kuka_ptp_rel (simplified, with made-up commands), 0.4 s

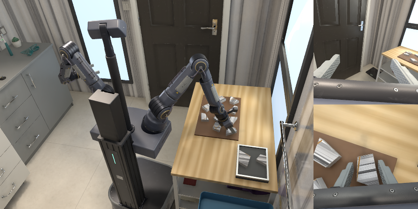R joints 32 31 -38 118 -44 -16 -136, 274 -588 801, 27 -41 -87, -84 -55 0, 52. L joints 98 9 15 117 62 99 34, 275 413 1075, 83 -56 -7, -56 -83 2, 110. Torso joints 499. Base. Camera -982 -775 2060, 67 38 -64, 42 -90 -10

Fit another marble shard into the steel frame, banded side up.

R: PTP_REL {A1 0.01, A2 0.62, A3 -0.18, A4 -0.10, A5 0.31, A6 -0.51, A7 -0.07}
R: GRIP(11.9)
